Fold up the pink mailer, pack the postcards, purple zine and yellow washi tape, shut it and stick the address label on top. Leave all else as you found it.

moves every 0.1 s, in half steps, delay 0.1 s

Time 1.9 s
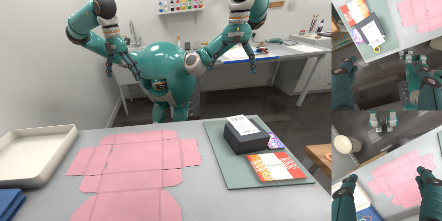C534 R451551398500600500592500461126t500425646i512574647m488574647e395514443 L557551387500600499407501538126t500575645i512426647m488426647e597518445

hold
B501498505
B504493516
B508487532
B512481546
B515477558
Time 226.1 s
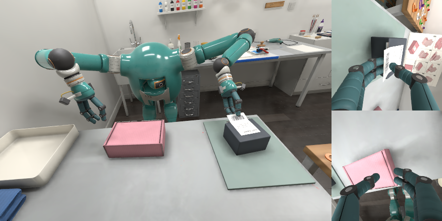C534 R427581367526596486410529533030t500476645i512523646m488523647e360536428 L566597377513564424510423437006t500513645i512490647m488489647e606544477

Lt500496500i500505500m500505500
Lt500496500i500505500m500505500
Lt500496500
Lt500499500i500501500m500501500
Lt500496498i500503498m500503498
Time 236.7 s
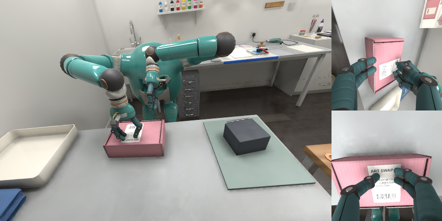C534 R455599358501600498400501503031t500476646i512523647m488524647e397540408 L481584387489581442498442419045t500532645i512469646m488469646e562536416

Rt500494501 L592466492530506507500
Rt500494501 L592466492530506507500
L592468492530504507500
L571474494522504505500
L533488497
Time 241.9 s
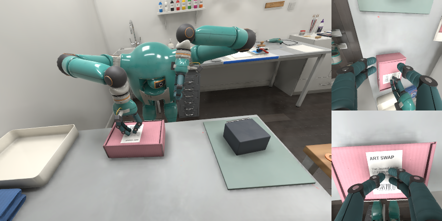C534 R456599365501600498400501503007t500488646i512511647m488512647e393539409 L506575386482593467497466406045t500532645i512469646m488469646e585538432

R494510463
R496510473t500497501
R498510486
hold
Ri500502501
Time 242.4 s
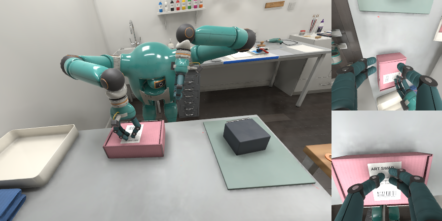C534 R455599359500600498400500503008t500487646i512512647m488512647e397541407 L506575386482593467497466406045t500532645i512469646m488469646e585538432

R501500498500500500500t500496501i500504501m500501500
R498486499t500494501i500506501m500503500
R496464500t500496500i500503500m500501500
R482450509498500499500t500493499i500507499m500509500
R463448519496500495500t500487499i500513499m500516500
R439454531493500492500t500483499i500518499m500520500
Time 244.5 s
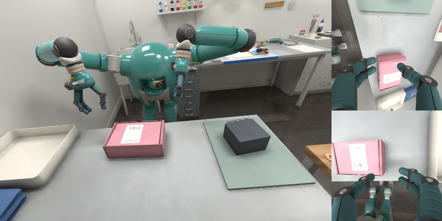C534 R420576377516597482401517500053t500465645i512534647m488534647e354534435 L506576385482593467497466406045t500532645i512469646m488469646e585538432

hold
hold
hold
hold
hold
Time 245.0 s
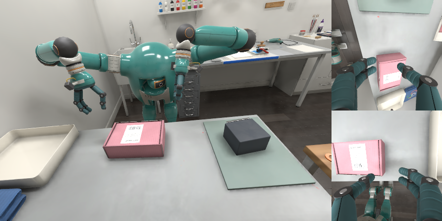C534 R420576377516597482401517500053t500465645i512534647m488534647e354534435 L506576385482593467497466406045t500532645i512469646m488469646e585538432

done
